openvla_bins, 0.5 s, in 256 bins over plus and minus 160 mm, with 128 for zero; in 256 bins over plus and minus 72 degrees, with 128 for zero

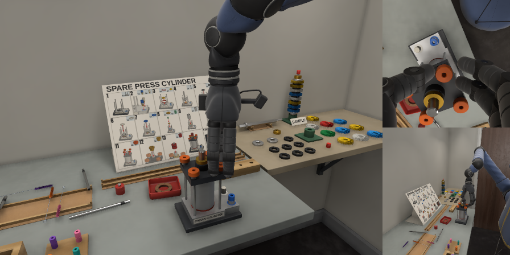R 68 78 552, 2 93 36, -16 36 -92, 30, tips 0 -28 177, 15 25 178, -15 24 178. Base. Camera 1234, -2 -93 -36

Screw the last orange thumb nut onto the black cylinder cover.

126 127 129 128 128 128 46 128 127 129 128 128 128 128 128 128 128 128 128
